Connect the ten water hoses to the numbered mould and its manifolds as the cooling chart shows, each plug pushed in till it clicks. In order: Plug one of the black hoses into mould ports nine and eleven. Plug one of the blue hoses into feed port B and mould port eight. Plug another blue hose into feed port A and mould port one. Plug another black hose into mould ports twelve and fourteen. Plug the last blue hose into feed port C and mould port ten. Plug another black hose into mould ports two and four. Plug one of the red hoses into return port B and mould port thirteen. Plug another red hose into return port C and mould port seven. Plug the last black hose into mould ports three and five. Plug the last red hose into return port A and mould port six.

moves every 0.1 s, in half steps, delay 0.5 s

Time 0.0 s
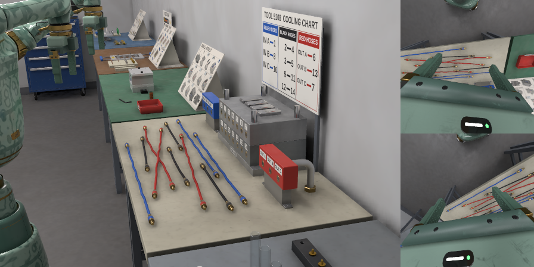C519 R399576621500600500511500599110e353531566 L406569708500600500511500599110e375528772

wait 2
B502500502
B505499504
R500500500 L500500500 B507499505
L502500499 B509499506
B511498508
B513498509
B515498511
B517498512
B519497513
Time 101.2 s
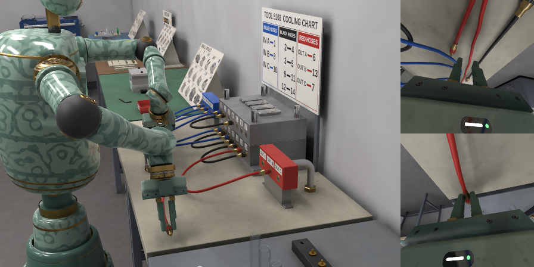C519 R479655527510591459597500523014e438570497 L461649675490591541403500477023e451570717

L520528510499516498500
L512530506
L505530502
L500520500500502500500
hold
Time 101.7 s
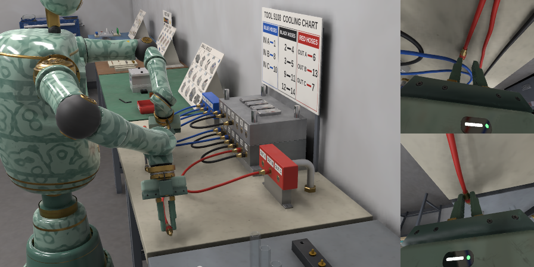C519 R479655527510591459597500523014e438570497 L469655679498591542400500495023e451571717

hold
L497502499500500500476
hold
hold
hold
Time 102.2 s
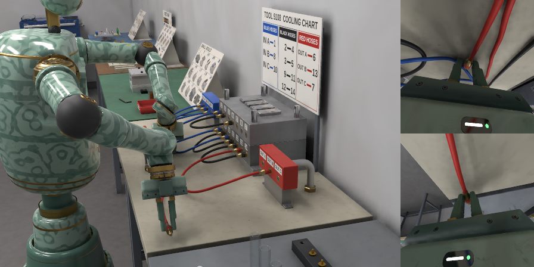C519 R479655527510591459597500523014e438570497 L471661680500591542400500499023e451574716

hold
hold
hold
L486486489
R500498500 L473472475498498501500
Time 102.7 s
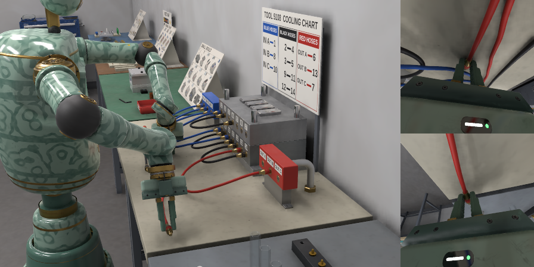C519 R479655527510591459597500523014e438570497 L471661680500590543400500500014e451574715

R500496500 L465472468
R500490500 L464476466
R505468502502496499500 L479454474500504500500e505478491
R514450502500490500500 L498426487500510500500e502454499
R531460505500480500500 L520416495502518499500e500436500
R547478506500470500500 L536420496502526499500e498434492
R555488509500464500500 L546440494504530498500e498450492
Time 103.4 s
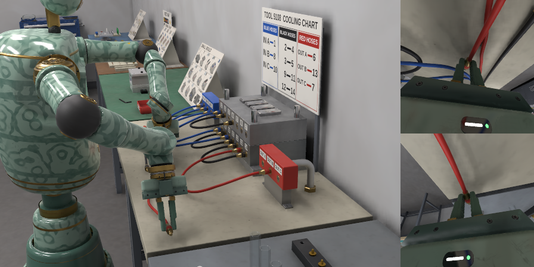C519 R479655527510591459597500523014e438570497 L465656675500591542400500499014e452572713

R556490511500462500500 L548464493503530496500e500468487
R556488516500462500500 L549476490502530495500
R555488518500464500500 L549480486502532495500
R554488521500464500500 L547482482501532493500
R553488524501464497500 L548482480498532492500
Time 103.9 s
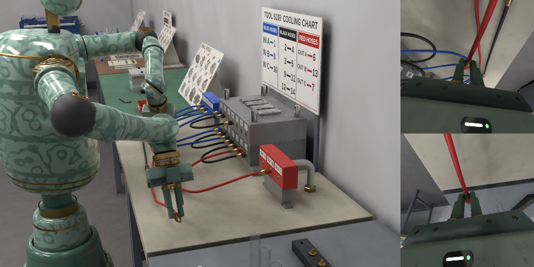C519 R487646528517591461591500541014e437569497 L469637671508590542401501515014e452557713

R550488527501464497500 L550482479498532492500
R551488529500462500500 L551484476498530492500
R550488532500462500500 L549488472496530491500
R549490534500464500500 L551490467495532489500
R549488539500464500500 L550492465495532489500
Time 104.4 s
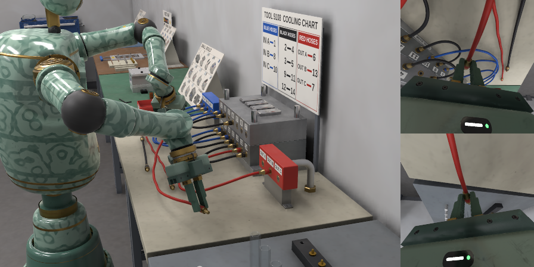C519 R504643534531591471569500573014e442568499 L484631667526589538412506547014e452551709

R548488541502462499500 L551492463493530490500
R547488544502462499500 L552492460490530489500
R546488547500464500500 L553492457490532487500
R545488549500464500500 L554494455488532488500
R544488552500464500500 L555494452489532490500
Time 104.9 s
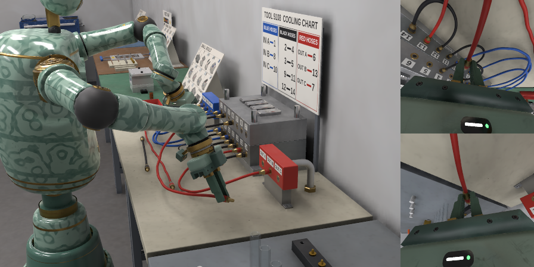C519 R517641542538591482542501591014e450567503 L497628660542587527428513568014e452551707

R544488555500464500500 L556492449487530491500
R544490556502464499500 L555494448484530490500
R543498553501466497500 L552504451484528490500
R537510546499472498500e536498538 L547514460486522493500
R531524532500484500500e529506533 L537528476491514495500
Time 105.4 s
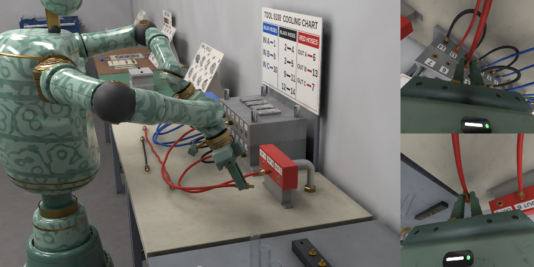C519 R530638555542591496508500600014e458565510 L512626648555583505453525584014e453556707

R523534516500494500500e521516526 L525536493495506498500
R511524504 L511526499497502499500
R500506500
hold
R497498499 L497498499
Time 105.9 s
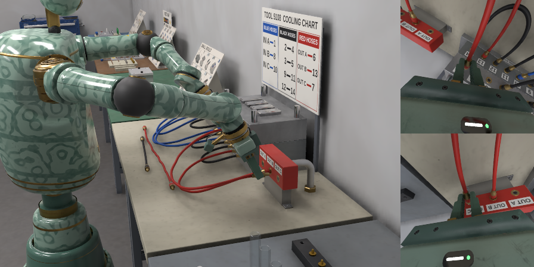C519 R542639569542590509478500598014e468566520 L526628636559579482476538589014e455566703

hold
R500500500500498500500
hold
hold
hold
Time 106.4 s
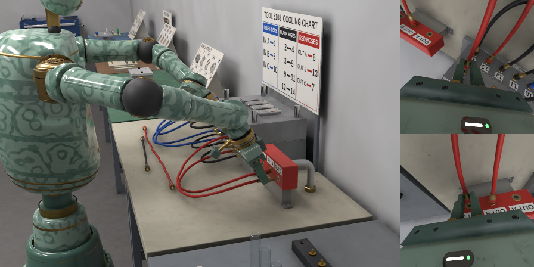C519 R544643570542590510477500597014e469567521 L528632635559578480479540589014e455569702

hold
R502496499 L502496499
R505494497 L506494499
R506496499 L506496499
R507498501 L506498499
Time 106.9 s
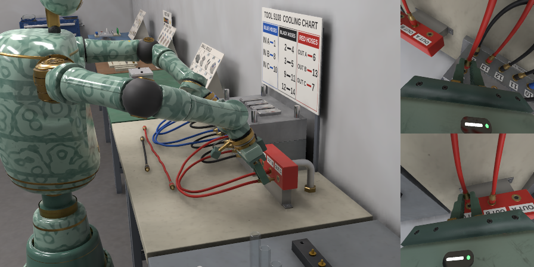C519 R544643570542590510476500597014e469567521 L529632635559578480478540589014e455569702

R510498502 L510498502
R513498505 L513498505
R518500505 L516500506
R523498507 L522500505
R528496509 L529498506
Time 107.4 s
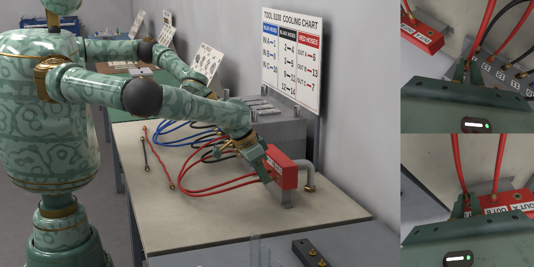C519 R546643570542590510476500597014e470567522 L530632635559578480478540589014e455569701

R533496509 L532500507
R532498507 L532500507
R525498506 L527500505
R512496503 L512498501
R503496501 L502498499
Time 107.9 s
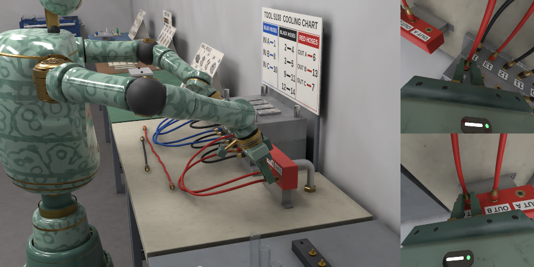C519 R549643571540591510476500597014e472568526 L533632636558579480478539589014e456570699

R496496500 L495498498
R491496500 L492498497
R491496500 L490498498
hold
hold
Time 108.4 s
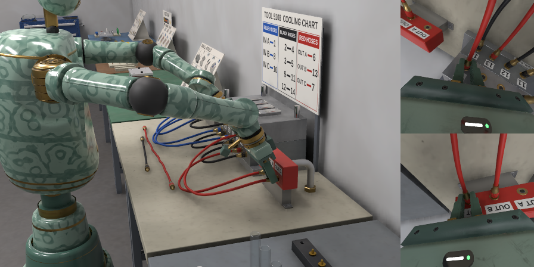C519 R550643571540591510476500597014e473568526 L535632636558579480478539589014e456570699

hold
hold
R494496501500500500512 L493498499499500503512
R494492501 L494494501
R486470498 L478472506500500500500
R475454499501502502500 L466454516502498499500e491468542
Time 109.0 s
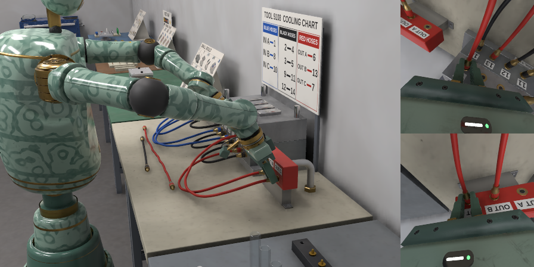C519 R550643571542590510476500597014e472568525 L535632636560578480478540589014e456570700

R453466522501516502500 L446466536504488503500
R435488546500530500500 L436488557505474506500
R428500558500536500500 L431502566507468506500
R429500560500538500500 L430506568508468507500
R428500558500538500500 L429506569508468507500
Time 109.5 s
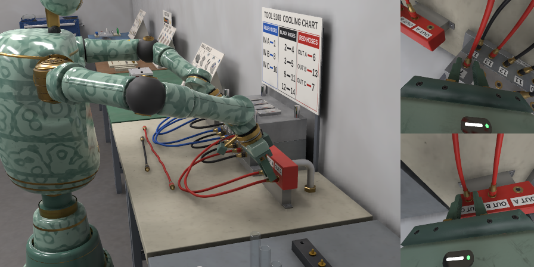C519 R546636571542590509479500598026e470565522 L529626638560578481477539589026e455566704

R428500558500538500500 L428506567508468507500
R426500559500538500500 L428508567507466510500
R426500559500538500500 L430510568507466510500
R428500558500536500500 L430512568507466510500
R429502560500536500500 L428516567505468511500
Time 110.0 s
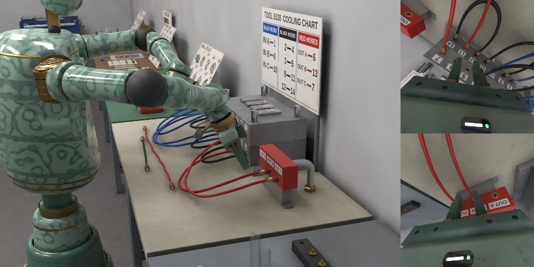C519 R526636586542590495513500599026e473563526 L510626656558582503450532581026e451558716

R426502559500538500500 L428518567504468509500
R426500559500538500500 L429520569504466509500
R428500558501536502500 L429524569503466512500
R428504558501536502500 L428528567503466512500
R426512559500538500500 L428530567503466512500
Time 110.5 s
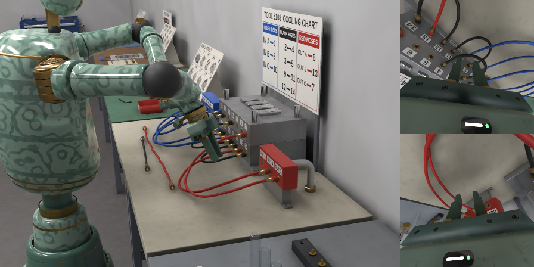C519 R508636601539590481544500590026e481562543 L493629673548585522428524565026e446553724

R429518560500538500500 L428528567502466510500
R428522558500536500500e497522588 L426530568501466511500
R426524559502536499500 L427530565501466511500
R426524559502536499500 L429528565501468511500
R426526559502538499497 L429528565501468511497
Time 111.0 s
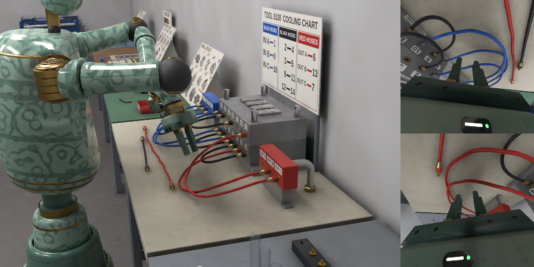C519 R488638617529590469573500568026e485565567 L474636691531588536410516540026e440554733

R425526562502538499500 L430528562499466512500
R428524563501536502500 L432526558498468510500
R436520557501530502500e471528560 L441524548497472508500
R449516546502524499500 L454518535499478507500
R472510524 L475510518500488504500
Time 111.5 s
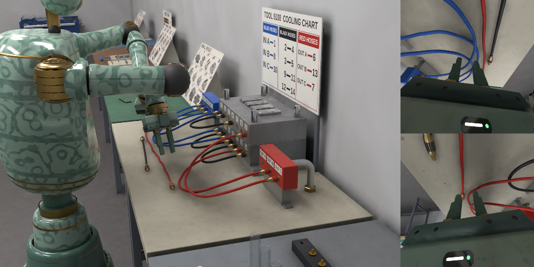C519 R468644633517590460593500538023e482575590 L454644709510590543401507510023e429559746

L491502504
hold
hold
R497520493 L498520496500496500500
R494540487500496500500 L497538493500494500500
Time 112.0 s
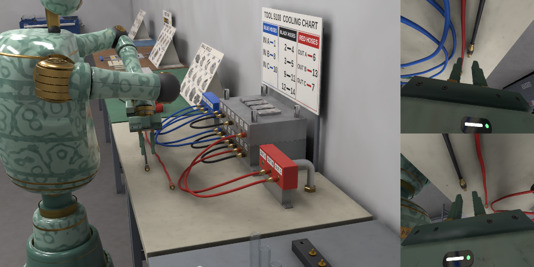C519 R452649647506590457599500513023e475582604 L441649721495591541401500487023e418563754

R497544488 L497542495500496500500
R499536494 L498534496
R496522497 L492520497
R497508499 L488508497
R500508500 L490508498
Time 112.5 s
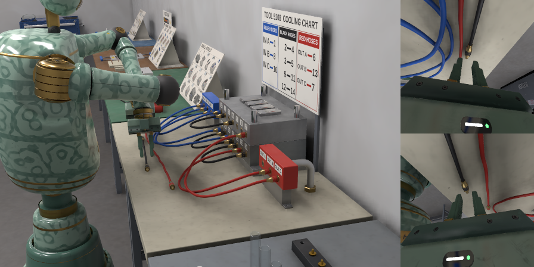C519 R452654645506590458599500515023e475585604 L440654720493591541401500484023e419566753

R500514500 L496514500
L500510500
hold
hold
R499500498500498500477 L500498500500500500477
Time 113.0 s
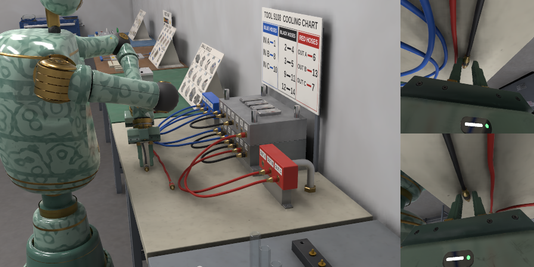C519 R452660644506591458599500515023e474589603 L438660719493591541401500484023e420570753

L500500500
R500500500500500500500
hold
hold
hold
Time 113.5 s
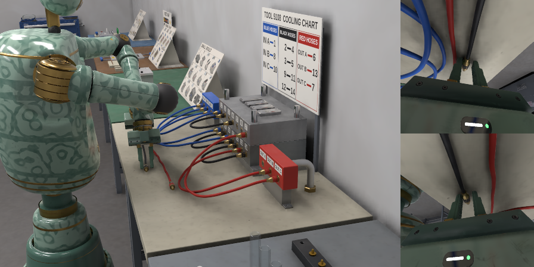C519 R452661644507591458599500516023e474589603 L439661720493591541401500484018e420571753

R498480501 L499476498
R498464501 L499448498
R498470501 L499424498
R501482502500498500500 L505410496e482450509
R518480500500488500500 L517412494502510499500e488448503
R536474496500478500500 L532426494502520499500e498452496
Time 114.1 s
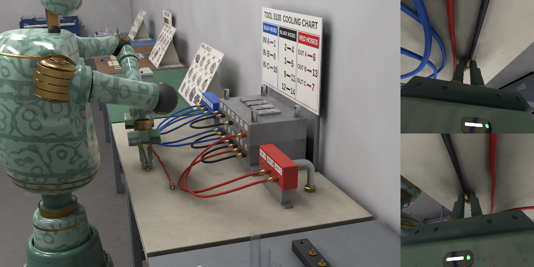C519 R452660644507591458599500516014e474588603 L439659719493591541401500484014e420569753

R549468490500470500500 L545452492500526500500e508466489
R556464487499466498500 L552476493500532500500e516478486
R559462485497464499500 L555486494502534499500e516486488
R559462485497462499500 L554490492501534497500e515492489
R558460488499462498500 L553490490501534497500
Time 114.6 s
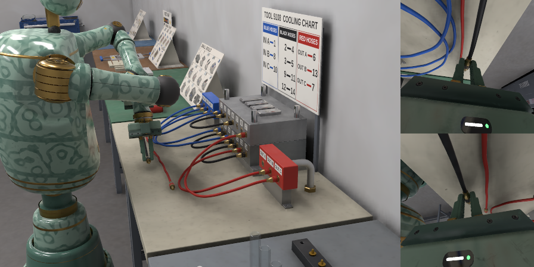C519 R456653645511591459597500525014e476582603 L442637718497591542400501492014e416556754

R557462491498464496500 L554490488501534497500
R558464497498464496500e510464473 L556488482498534496500
R556468502501462497500 L559488479498534496500
R554474507501462497500 L561488474498536496500
R553478510503462496500 L561488469497536495500
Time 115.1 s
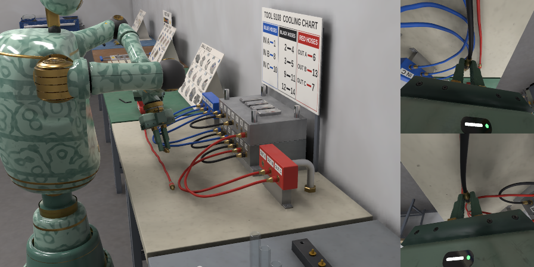C519 R471642642525591466582498557014e481568596 L457633716511591541403501522014e421552751

R552482513503462496500 L558490468497534495500
R551484514503462496500 L559490466497534495500
R552484517505464497500 L562488462496534495500
R551482520507464497500 L561488460496534495500
R550482521507462497500 L560490458495534494500
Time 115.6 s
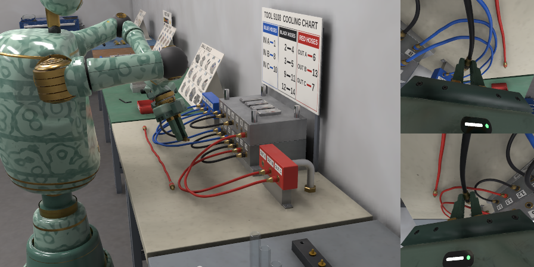C519 R487634643537590479557495582014e483560589 L473630709526591533415505553014e425550747

R548484522506462499500 L558492459493534494500
R547484524506464499500 L559492457493534494500
R548486526508464498500 L560492454493534494500
R547484529509464500500e504518476 L561492451493534494500
R545486530509464500500 L561492451491532495500
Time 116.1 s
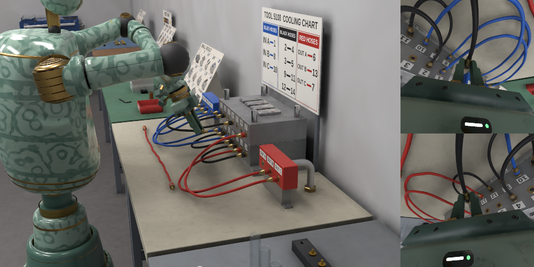C519 R501630649544590498525490596014e484557582 L490627699538590520436510576014e431550743

R544494528508468498500 L557502457492528497500
R541506525506472499500 L552512464494526496500
R533524518505482502500 L541528479495516498500
R522534509503492501500 L527536492497506499500
R511524504 L513524498499502498500
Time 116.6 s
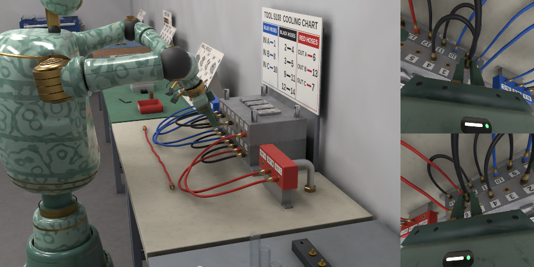C519 R515626656541589520490483598014e485560575 L507626687544590501464517592014e437553737

hold
L497500499
L497500499
hold
hold
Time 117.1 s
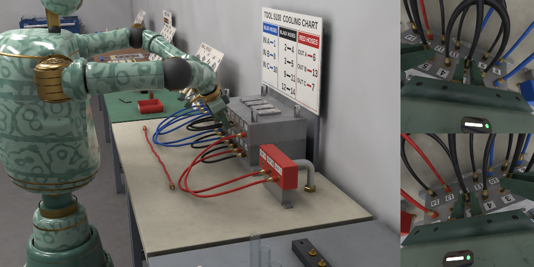C519 R523632661537588528476480595014e485566576 L517632681545589492476521595014e442560733

R496500497 L502496499
R497500495502500499500 L506494499500502500500
R501500497 L507496501
R504500500 L507498501
R508498503 L510498502
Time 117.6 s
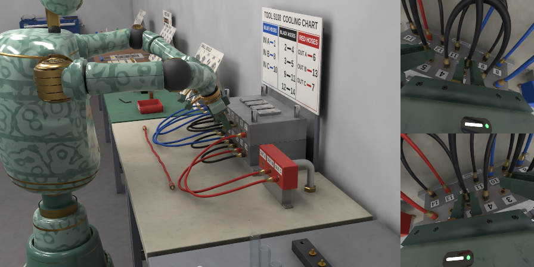C519 R523632660538588528476480595014e485566576 L517632682545589492476521595014e442560733

R513498505 L512498503
R518500505 L518500505
R522500505 L523500507
R530500508 L530500508
R535500508 L533500509
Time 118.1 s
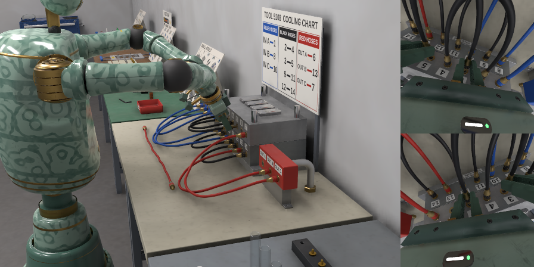C519 R524632660538588529476479595014e485567576 L519632682545589491477521595014e442560732

R533500509 L533500509
hold
R513500505 L513500505
R505500502 L504500503
R498500501 L498500501
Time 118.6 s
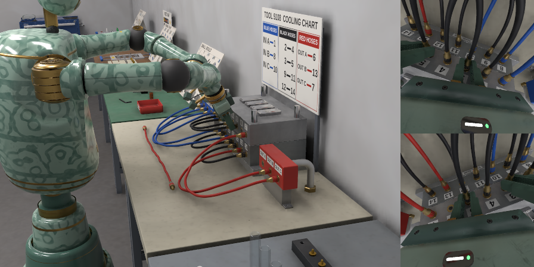C519 R527632661536589528476479595014e485568579 L522632682543590491477521595014e444562729

R493500499 L493500499
hold
hold
R497500499500500500512 L496500500500500500512
R497494499 L496496502
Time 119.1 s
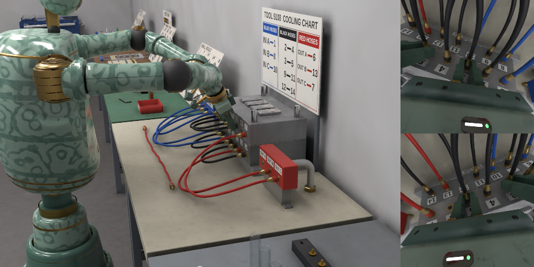C519 R527632661537588529476479595014e485567578 L523632683544589491477521595014e444561730

R488472493 L486474504
R476452482500504500500 L471452509500496500500
R468466471497518499500 L456466528503484501500
R463492464496530500500 L443492547504472503500
R462508461496536500500 L438506556504468503500
